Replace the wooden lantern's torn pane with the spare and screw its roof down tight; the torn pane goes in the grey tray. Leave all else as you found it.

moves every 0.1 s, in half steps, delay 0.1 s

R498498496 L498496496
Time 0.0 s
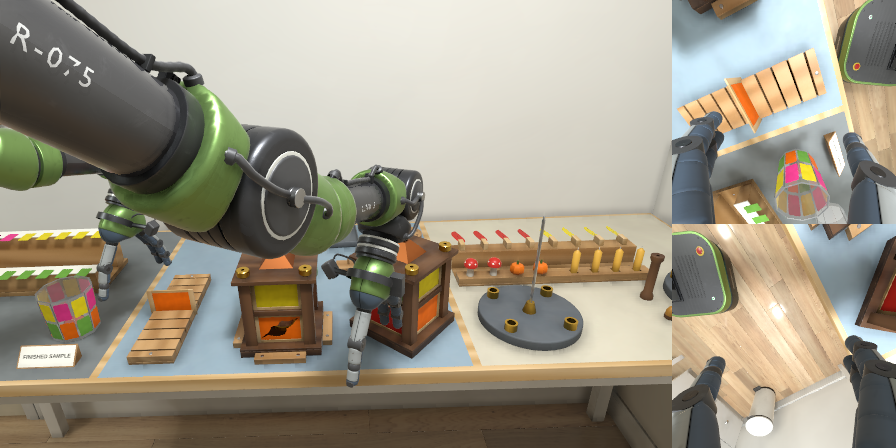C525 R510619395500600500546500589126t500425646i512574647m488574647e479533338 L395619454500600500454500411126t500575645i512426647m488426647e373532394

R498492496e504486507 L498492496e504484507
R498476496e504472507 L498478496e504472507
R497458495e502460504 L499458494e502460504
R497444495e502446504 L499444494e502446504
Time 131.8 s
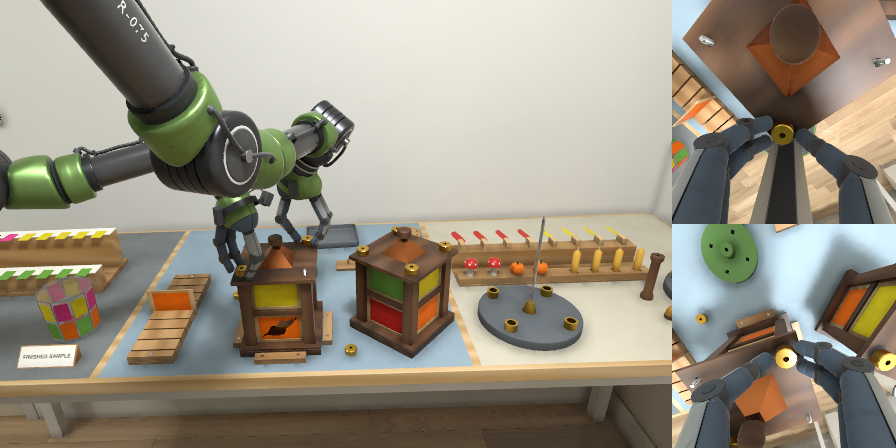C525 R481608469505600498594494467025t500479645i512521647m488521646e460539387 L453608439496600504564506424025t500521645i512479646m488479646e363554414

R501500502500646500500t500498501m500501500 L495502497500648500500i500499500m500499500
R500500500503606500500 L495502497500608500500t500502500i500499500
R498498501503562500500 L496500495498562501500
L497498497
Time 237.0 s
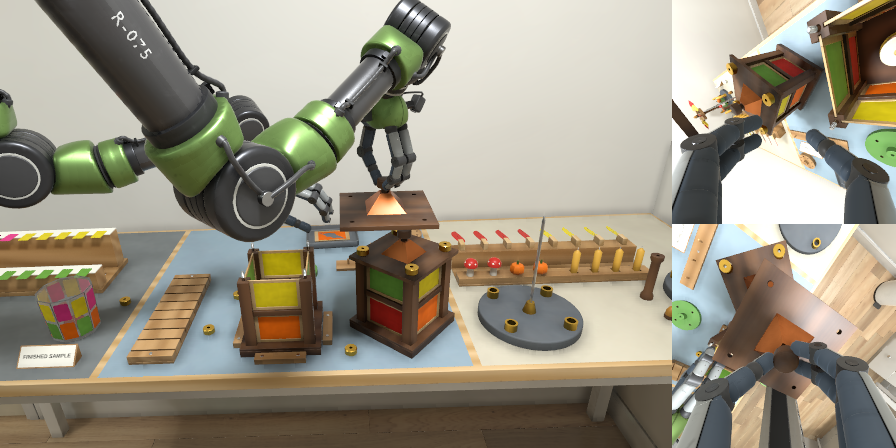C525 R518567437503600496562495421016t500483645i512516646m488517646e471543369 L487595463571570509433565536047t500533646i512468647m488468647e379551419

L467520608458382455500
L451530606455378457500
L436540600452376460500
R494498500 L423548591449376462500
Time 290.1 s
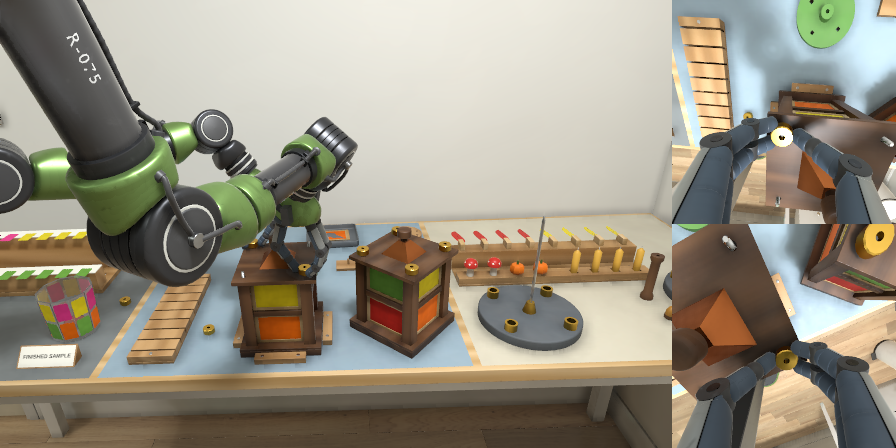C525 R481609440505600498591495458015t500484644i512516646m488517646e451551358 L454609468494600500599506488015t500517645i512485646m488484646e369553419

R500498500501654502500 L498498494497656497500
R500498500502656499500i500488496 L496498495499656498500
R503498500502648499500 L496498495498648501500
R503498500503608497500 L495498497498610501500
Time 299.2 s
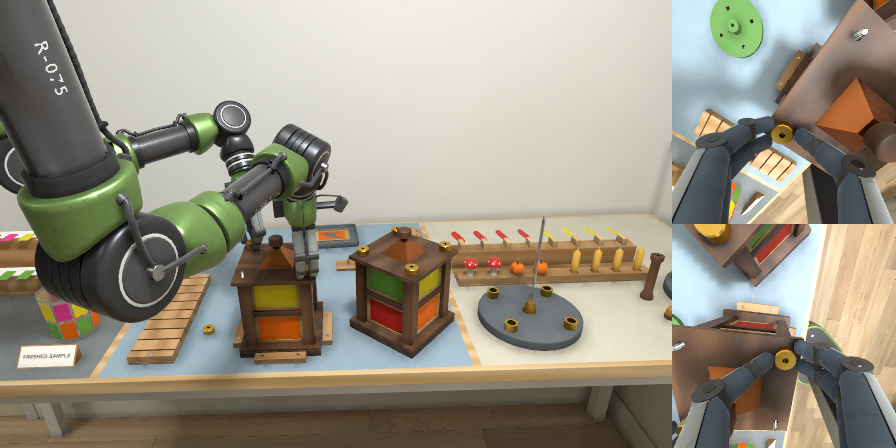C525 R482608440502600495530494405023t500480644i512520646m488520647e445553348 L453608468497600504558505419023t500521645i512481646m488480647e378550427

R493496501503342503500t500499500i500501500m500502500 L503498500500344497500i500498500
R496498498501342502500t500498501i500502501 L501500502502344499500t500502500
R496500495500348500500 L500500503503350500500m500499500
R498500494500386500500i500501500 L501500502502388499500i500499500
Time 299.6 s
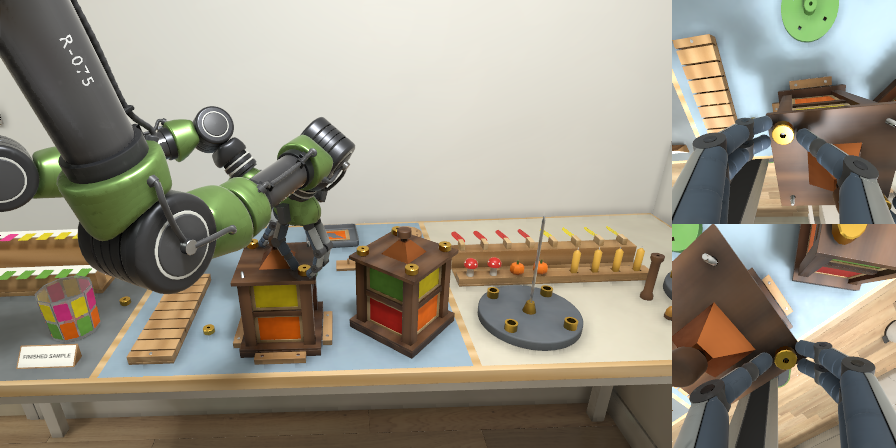C525 R481608440505600498591494460026t500478645i512521647m488522647e450552357 L453608468494600500599506489027t500523645i512479647m488479647e369552420

R496500495498432501500t500499500 L503498500502432496500
L502498499500470497500
hold
hold
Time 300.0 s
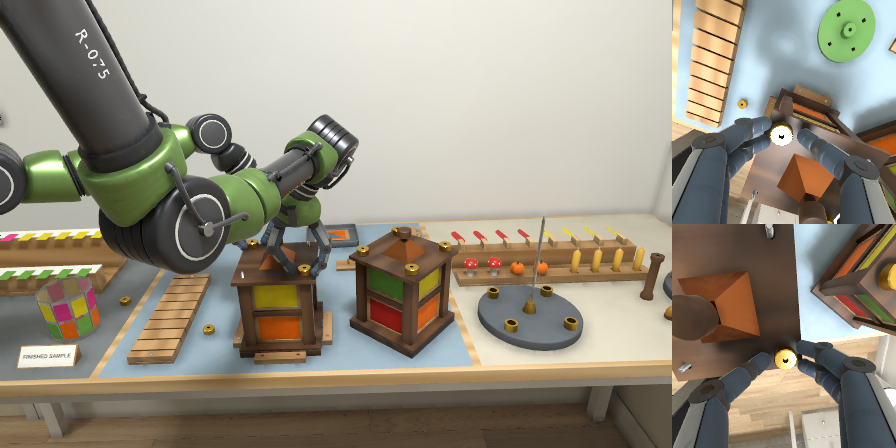C525 R481608439505600500600495498028t500477645i512522646m488522647e453550363 L454608468495600498596505528028t500523645i512478647m488478647e367553417

hold
R499498498t500503500i500497500m500496500 Lt500498500i500503500m500504500
R499498498500502500500t500504500i500496500m500495500 L499500498500502500500t500496500i500505500m500505500
R499498496500504500500t500504500i500496500m500495500 L500500497500504500500i500505500m500505500
R499498496501506502500t500504500i500496500m500495500 L500500497500506500500t500496500i500505500m500505500
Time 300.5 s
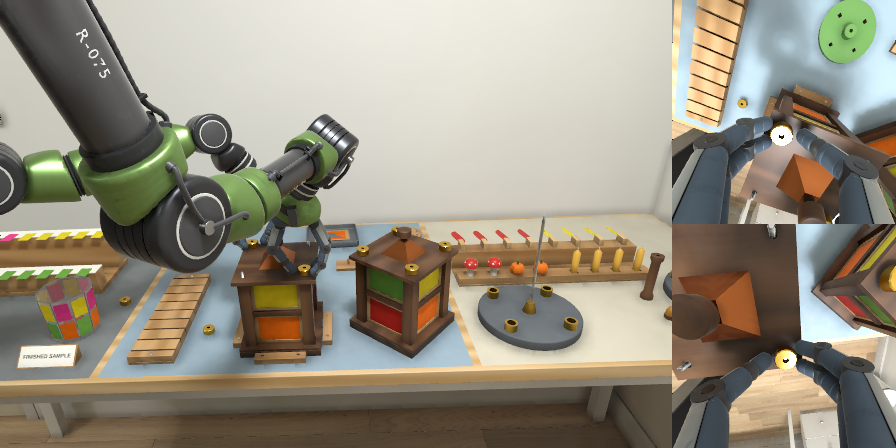C525 R481608439505600500600495498023t500479645i512520646m488519647e453550364 L454608468495600498596505528024t500521645i512480647m488481647e367553417

R498500494501512502500t500500501i500500501m500499500 L499500498502512499500t500496501i500501500m500501500
R497500497501548502500t500505498i500496499m500495498 L500500497502548499500t500499500i500502499m500502499
R497500500501592502500t500512495i500491496m500490496 L500500497500592497500t500494497i500507497m500507497
R496500501501628502500t500517492i500486494m500487494 L502498496500626497500t500488494i500512496m500512496
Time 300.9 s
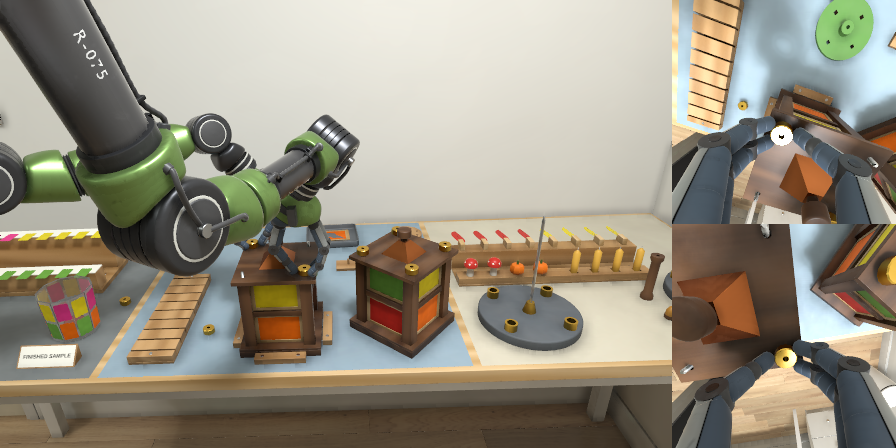C525 R481608439505600500599495490019t500482645i512518647m488517647e453550362 L454609468495600499598505520019t500518646i512482647m488483647e367553417

R497498503501646502500t500515493i500488495m500488495 L502498496500644497500t500484492i500514495m500513495
R500498503501652502500t500515494i500487496m500488496 L502496496497652497500t500485493
R501498502503654500500 L500496494497656497500t500485494m500513496
R503498500502654499500 L499496496499656498500
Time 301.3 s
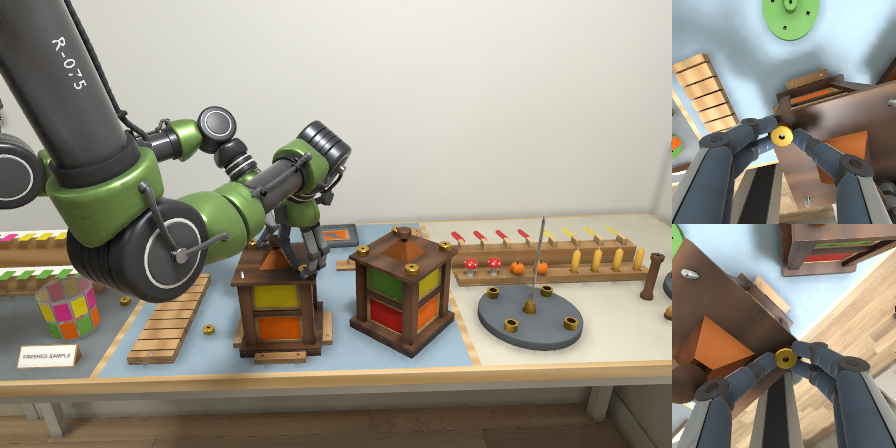C525 R481609439503600496568495427015t500484644i512516646m488515645e448553353 L453609468495600503587506451015t500516644i512484646m488485646e372552422

R504498499500650497500i500487495 L496498495500652500500
R503498500502614499500 L496498495498614501500
R503498500 L496496495498568501500
hold
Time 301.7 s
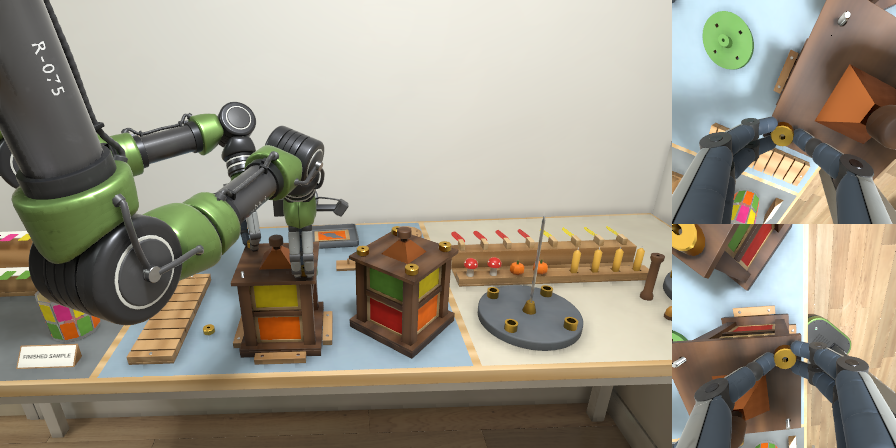C525 R481609439499600494496494400015t500483644i512516646m488514646e444554347 L453609468499600506526506404015t500517644i512485646m488485646e380549429

hold
L499498496
hold
Rt500513495i500490496m500491496 Lt500488495i500510496m500510496
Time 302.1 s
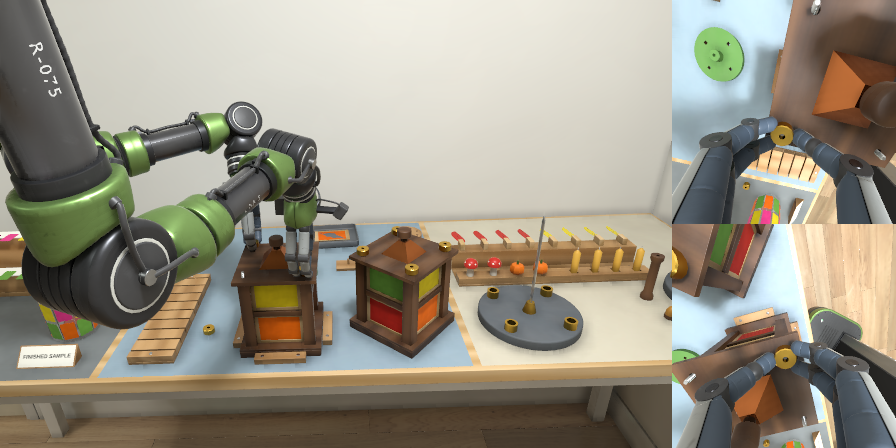C525 R482609439499600495483495402015t500483644i512516646m488514646e443554346 L453609468499600506513506401015t500517644i512484646m488485646e382548430

R502498499502498499500t500505499i500496499m500496499 L497496497500498500500t500495499i500504499m500504499
R502496499502490499500t500499500i500501500m500501500 L497496497497490500500t500501500i500499500m500499500
R500496500502452499500t500498500i500502500m500502500 L500494497497452500500t500502500i500498500m500498500
R497494500500408500500t500497500i500502500m500503500 L500494497499408498500t500503500i500497500m500497500
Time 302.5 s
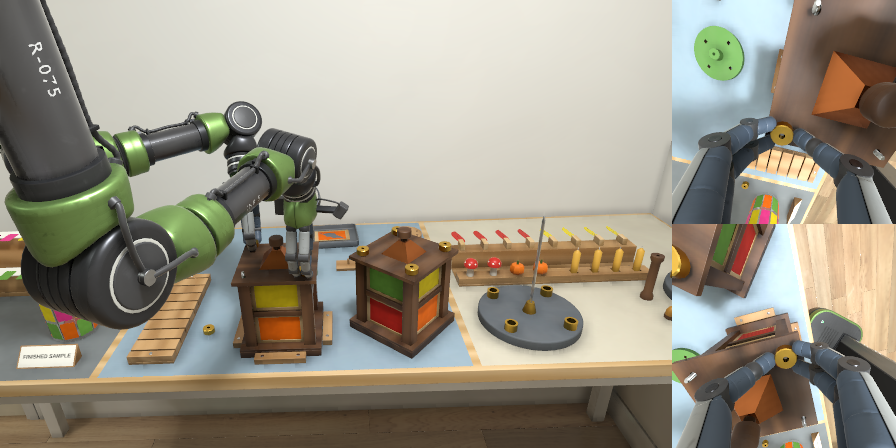C525 R482608440499600495486495401018t500482645i512518647m488516646e443554346 L453609467499600505516505401018t500518645i512483646m488483647e382548430

R497494500501372502500t500497500i500502500 L502494496499372498500t500503500
R494494500503354500500m500502500 L503496497499354498500i500498500
R493496501504346502500 L502496499499348498500i500498500m500497500
R493496501503344503500i500502500m500503500 L503498500500344497500i500498500
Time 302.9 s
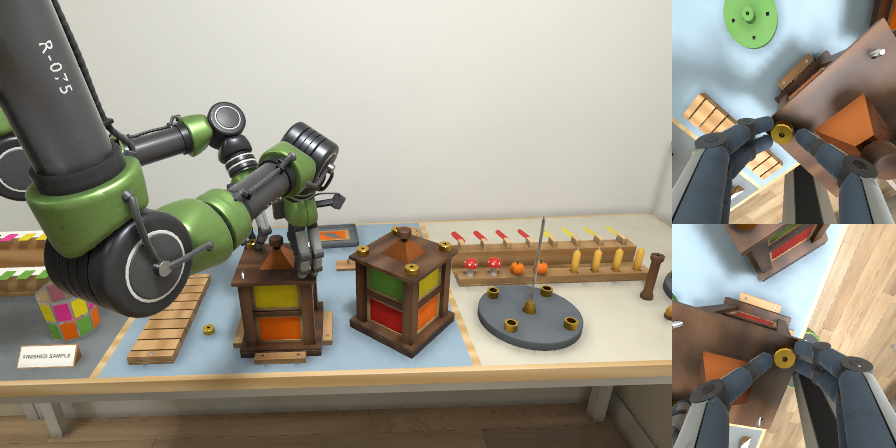C525 R481608439503600495549494413023t500479645i512520647m488519646e446553350 L453608467496600503573505432024t500521645i512480646m488481647e375551425

R496498498501342502500t500499500m500503500 L501498502502344499500t500501501
R497500497500348500500 L500500503502350499500t500502501
R498500494500386500500t500499501 L503500503502388499500i500499500m500499500
R496498495498432501500t500499501 L503498500502432496500
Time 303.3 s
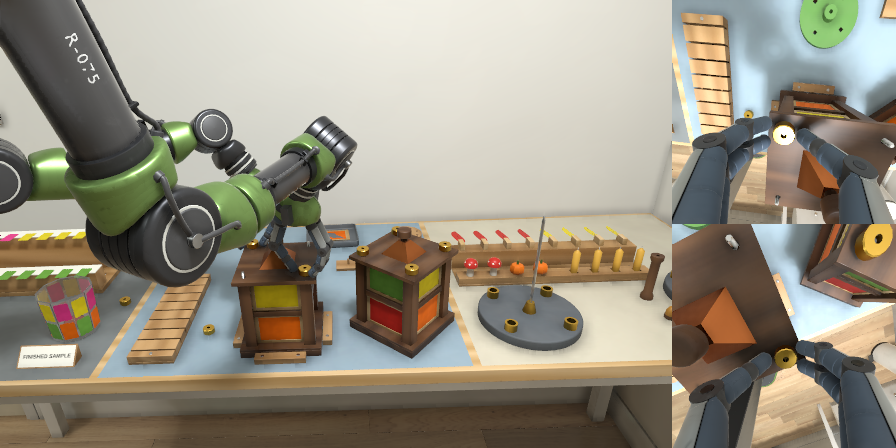C525 R481608439506600499597494478026t500478645i512522647m488522646e452551359 L453608468494600499599507509027t500523645i512478646m488478647e368553419

L502498499
hold
L499498498500498500500
hold
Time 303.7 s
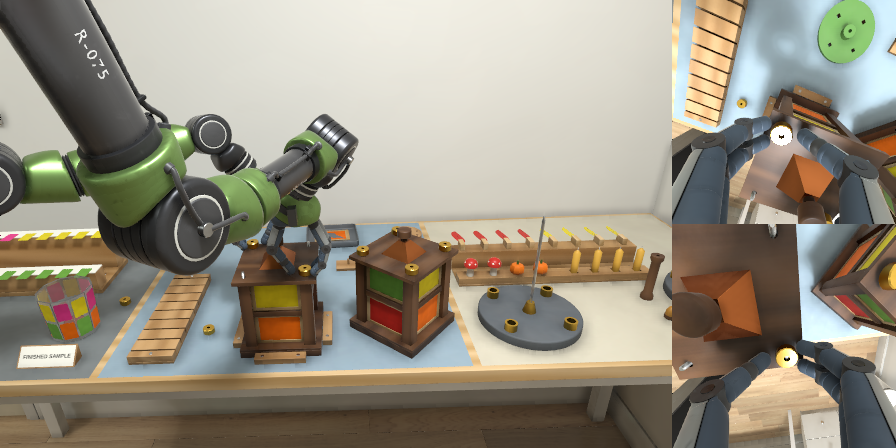C525 R481608439505600500600495498028t500477646i512522647m488522646e453550363 L454608468495600499596505529028t500523646i512478647m488478647e367553417

hold
Rt500504500i500497500m500497500 L499500498t500496500i500503500m500504500
R500500500500502500500t500506500i500495500m500495500 L499500498500502500500t500495500i500505500m500506500
R499500498500504500500t500506500i500495500 L497500500500504500500t500495500
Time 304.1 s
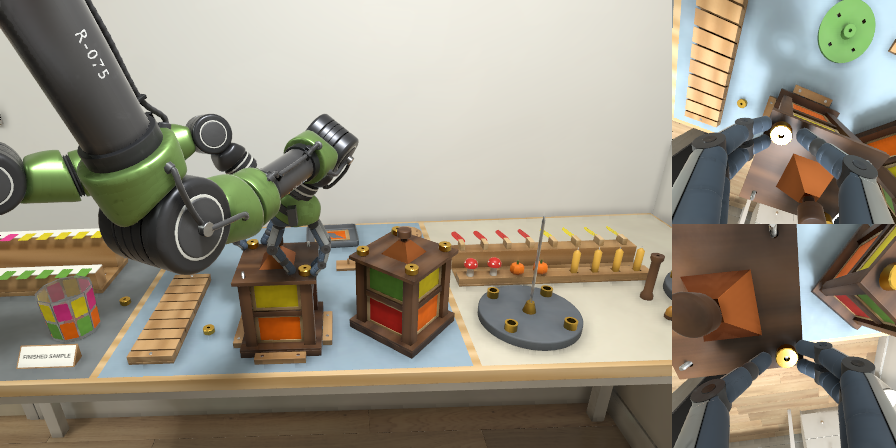C525 R481608439505600500600495498024t500479646i512520647m488521646e453550363 L454608468495600498596505528025t500521646i512479647m488479647e367553417

R499500498501506502500t500504500i500495500m500495500 L497500500500506500500t500495500i500505500m500505500
R497500497501512502500t500503498i500498499m500498499 L497500500500512500500t500498499i500501499m500503499
R497502500501548502500t500509496i500493497m500493497 L499500498500548500500t500493497i500505498m500506497
R497502500501592502500t500516493i500488495m500488495 L500500497502590499500t500488495i500509497m500510496
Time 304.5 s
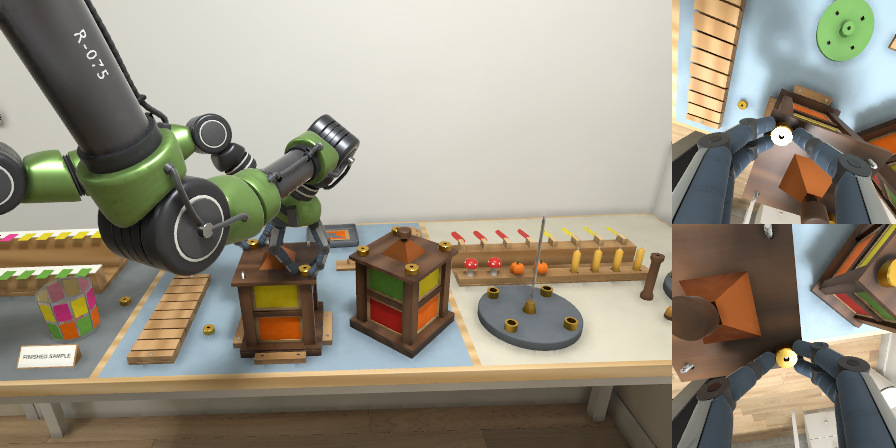C525 R481608439505600500600495494018t500483645i512518647m488518647e453550363 L454608468495600498597505524018t500518645i512482646m488483647e367553417

R496500501501628502500t500516493i500486495m500487495 L500500497500626497500t500485493i500511496m500512495
R498498501501644502500t500516493 L500498494499646496500t500484493i500511496m500513495
R498498501501652502500m500488496 L500498494497654497500
R500498500501654502500 L499498496497656497500
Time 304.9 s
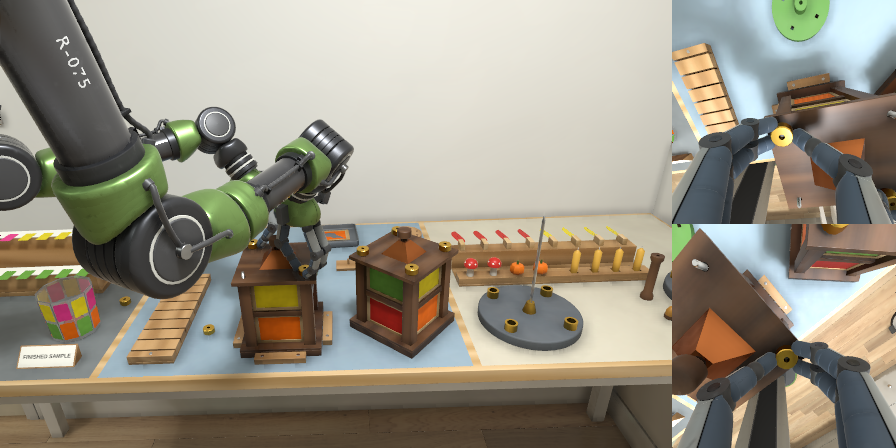C525 R481609439503600496568495427015t500484644i512517646m488516646e448553354 L454609468495600503587506451015t500516644i512484646m488484646e372552422

R500500500500656500500 L496498495499656498500
R502500499500650500500 L495498497500652500500
R502500499502612499500 L495498497500614500500
R502498499503568497500 L496498498498568501500
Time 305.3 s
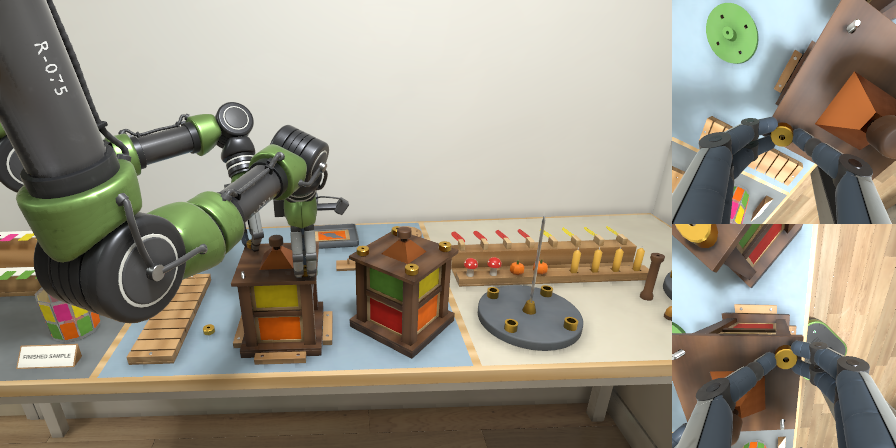C525 R482609440499600494503494400015t500484644i512516646m488515646e444554348 L453609468498600506533506406015t500516644i512485645m488484646e378549427

R499498498
L499498498498512501500t500486494i500508497m500511496
Lt500488495i500507498m500509497
Lt500490496i500506498m500508497
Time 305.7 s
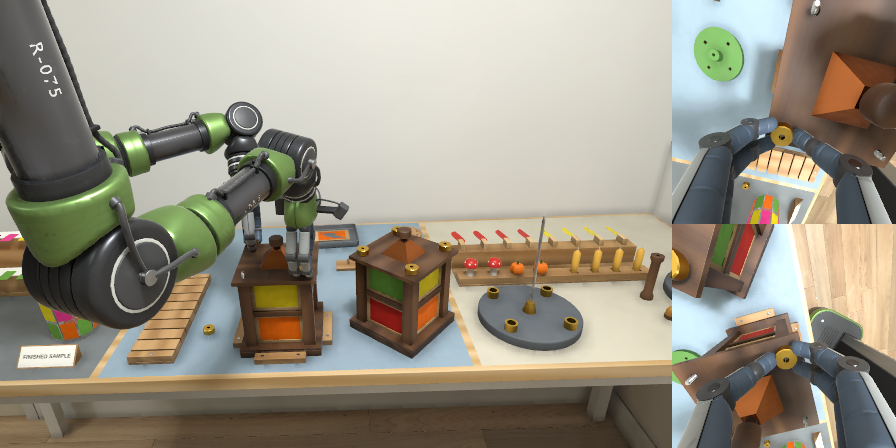C525 R482609440499600495483495402015t500484644i512516646m488516646e443554346 L453609467499600505513505401015t500516644i512484646m488484646e382548430

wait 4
R497500497
hold
hold
R497498497500498500500t500509497i500493498m500494498 L496498498500498500500t500494498i500504499m500505499
R497498497500488500500t500501500i500499500m500499500 L496496498499488498500t500499500i500501500m500501500
R496496498500450500500t500499500i500501500m500501500 L497494497499450498500t500501500i500499500m500499500
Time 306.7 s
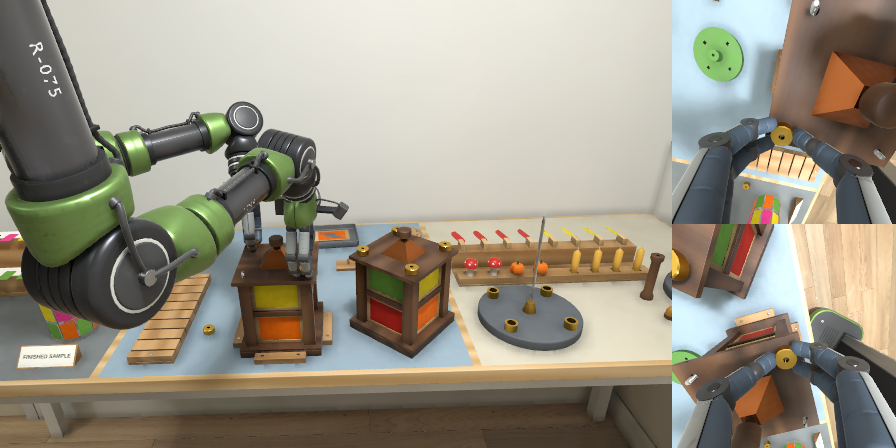C525 R482609440499600495484495401016t500483645i512517646m488516646e443554346 L453609467499600505515505401017t500517645i512484646m488483646e382548430

R496496498501408502500t500498500i500503500m500503500 L500494497499408498500t500502500i500497500m500497500
R494496500501374502500t500497500i500504500m500504500 L500494497499374498500t500503500i500496500m500497500
R494496500503356500500 L502496499499356498500
R494494502504346502500t500499499 L502498499499348498500m500498500
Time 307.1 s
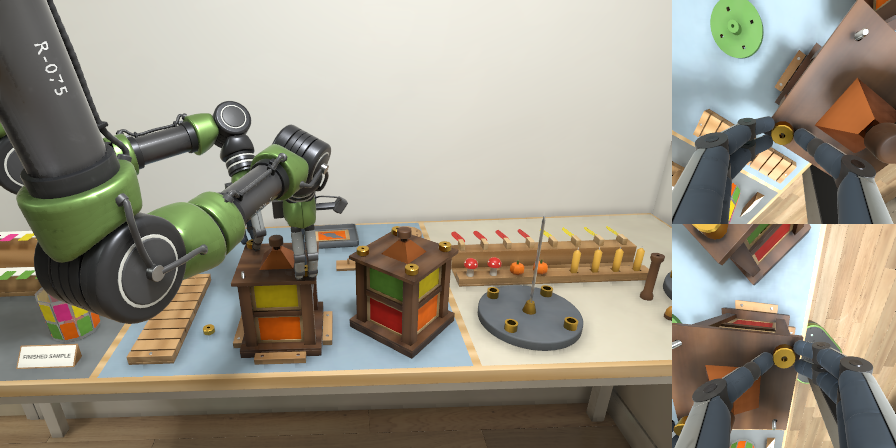C525 R481609439501600494530494405023t500480645i512520646m488519646e444554348 L453608468497600504558505419022t500520645i512481646m488480647e378550427

R496496501503342503500 L503498500500344497500t500502500i500499500m500498500
R497496500501342502500t500499500m500501500 L501498502502344499500i500499500
R497498497500348500500t500498501i500501500m500502500 L500500503502350499500t500502500i500499500
R498498494500386500500 L501500502502388499500i500499500
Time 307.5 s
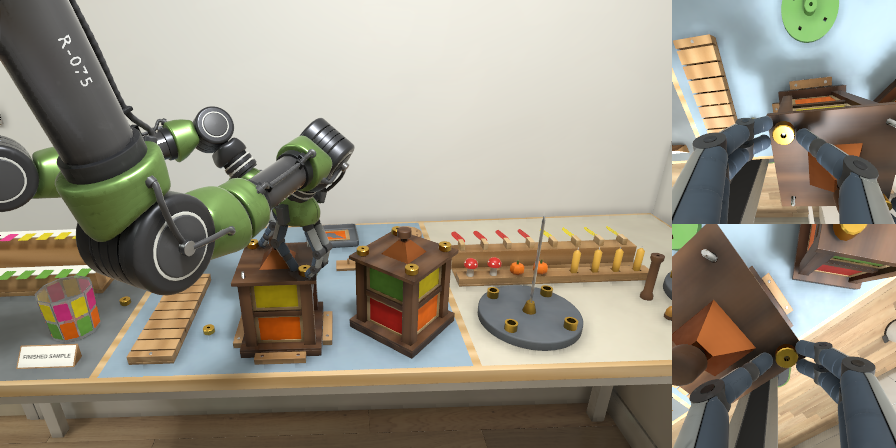C525 R481608439505600498591494460025t500479645i512521646m488521646e450552357 L453608468494600500599506489026t500522645i512479646m488478647e369552420

R496498495500432503500 L503498500502432496500
Rt500499500
hold
hold
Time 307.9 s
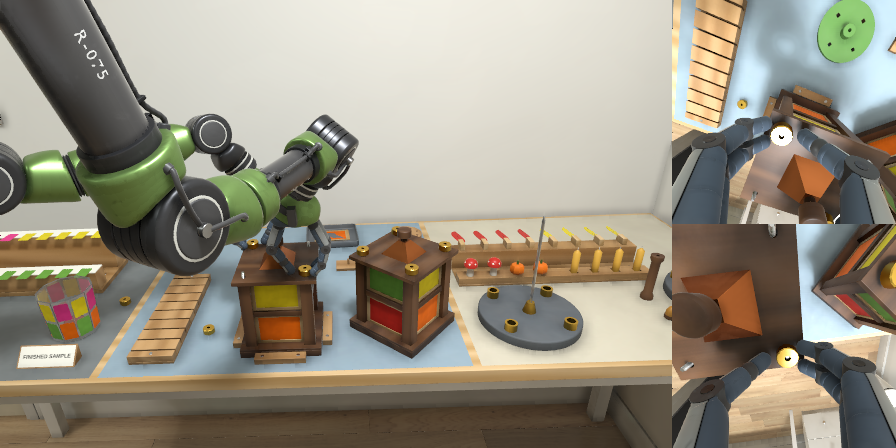C525 R481608439505600500600495498028t500477645i512522646m488522646e453550363 L454608468495600499596505528028t500523645i512478646m488478647e367553417

hold
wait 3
Rt500507500i500493500m500494500 Lt500494500i500507500m500505500
R500500500500502497500t500502500i500498500m500499500 L497500497498502501500t500490500i500510500
Rt500513495i500490497m500491497 L497502497t500494500i500504500m500505500
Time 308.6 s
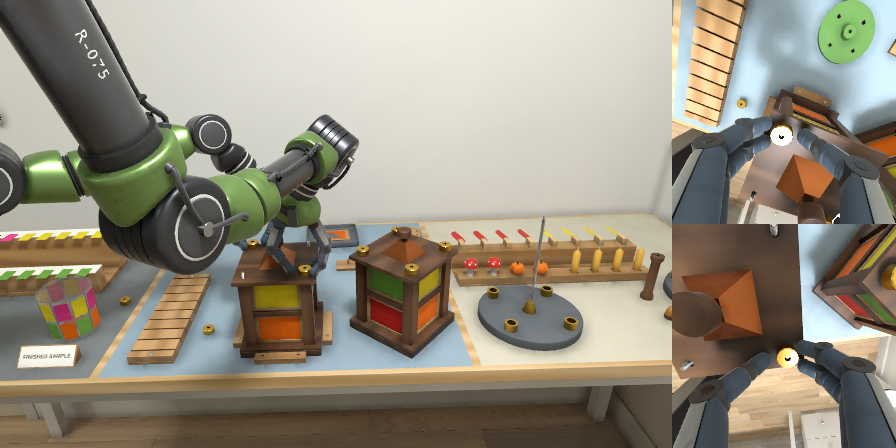C525 R481608439505600500600495498025t500478645i512521647m488521646e453550363 L454608468495600499596505529026t500522645i512480646m488479647e366553417

R499502498500504497500t500523488i500481492m500482493 L499502498500504503500t500501500i500499500m500505500
R499504498500508497500t500531481i500474487m500475488 L499504498498508504500t500495498i500505498m500504498
R499502498500518494500t500524487i500479490m500480491 L499504498500520506500t500480491i500517494m500514494
R499502498500530494500i500478491m500479492 L499504498500532506500t500470484i500525489m500522490
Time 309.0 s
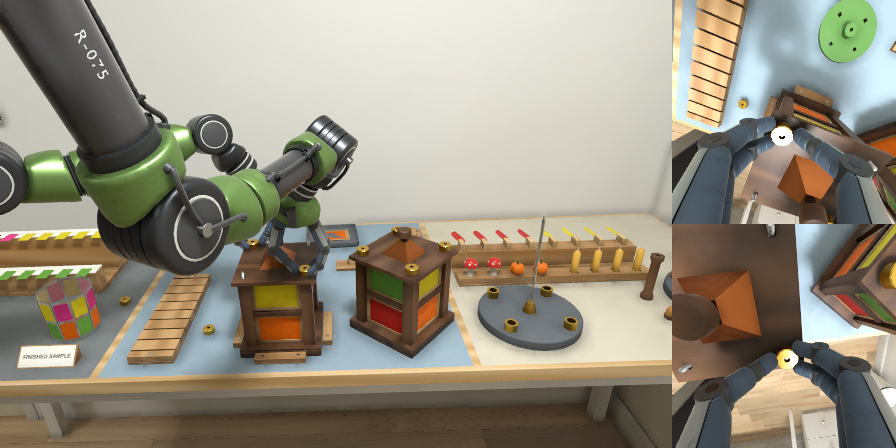C525 R481609439506600500600494496014t500486642i512517645m488516645e453550363 L454609468494600498596506527018t500518645i512483646m488483647e367553417

R499502498499540496500 L499502498498542504500t500474487i500522491m500519492
R499502498500548497500t500525487i500477490m500478491 L499502498500550503500t500473486i500523490m500521491
R499502498500552500500t500528485i500474488m500476489 L497502497500554500500t500470483i500525488m500523489
R499502498500554500500 L497502497500556500500t500468480i500528486m500526487
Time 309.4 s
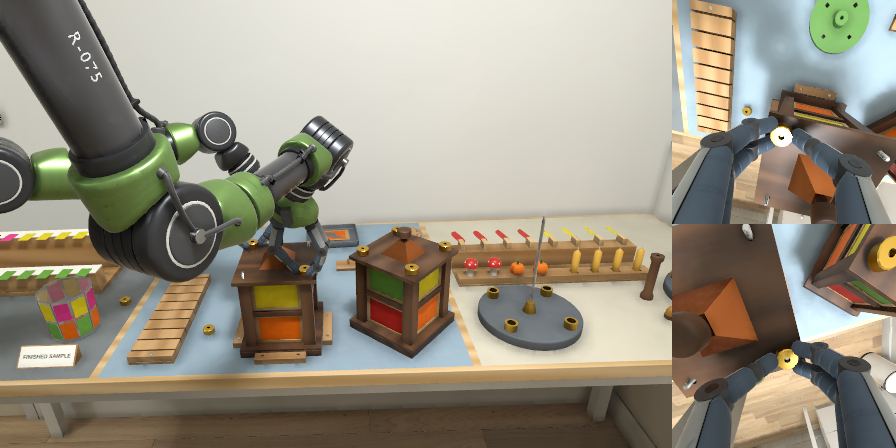C525 R481609439509600498597491478013t500486642i512517645m488516645e451551360 L454609468491600499599509507014t500515644i512485646m488484646e369553419

R499502498500554500500 L497502497500556500500t500468481
R500502497500554500500 L497500497500558500500
R500502497500554500500 L497500497500558500500
R500502497500554500500 L496500498500558500500
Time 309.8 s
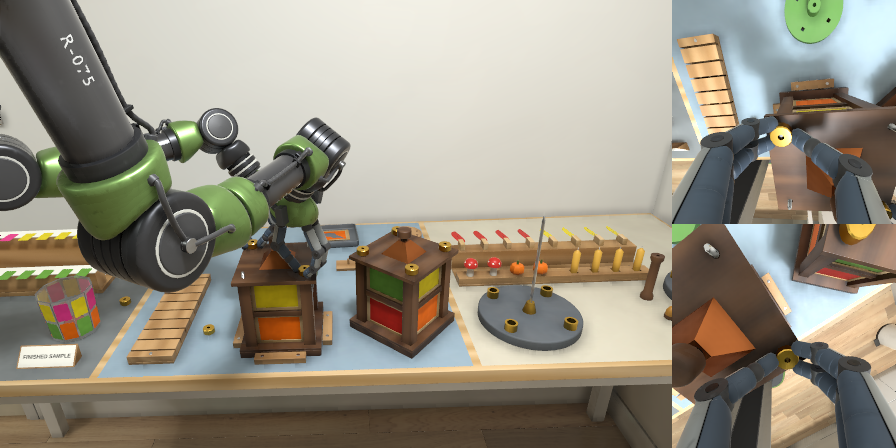C525 R481609439508600496587491451013t500486642i512517645m488516645e450552357 L454609468491600502597509477013t500515643i512485646m488484646e371552421

R500502497500554500500 L496500498500556500500
R500502497500554500500 L496500498497556500500
R500502497500554500500 L496500498497556500500
R500502497502554499500 L496500498498558501500
